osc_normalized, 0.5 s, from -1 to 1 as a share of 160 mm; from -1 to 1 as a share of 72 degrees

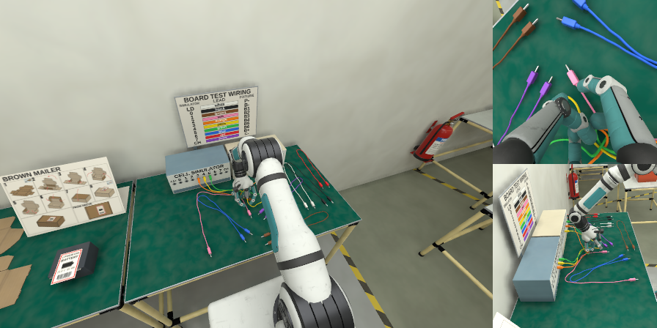R 583 -34 905, -50 -3 -86, 86 5 -50, 39, tips 0 28 100, 18 -5 147, 16 22 109, -16 22 108, -18 -5 146. Base. Camera 22 160 1731, 69 -24 -68, -32 -95 0

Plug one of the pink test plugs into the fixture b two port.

[-0.006, -0.006, -0.034, 0.000, -0.003, 0.002, 0.50, 0.000, 0.000, 0.000, 0.000, 0.000, 0.000, 0.000, 0.000, 0.000, 0.000, 0.000, 0.000, 0.000, 0.000, 0.000, 0.000, 0.000, 0.000]
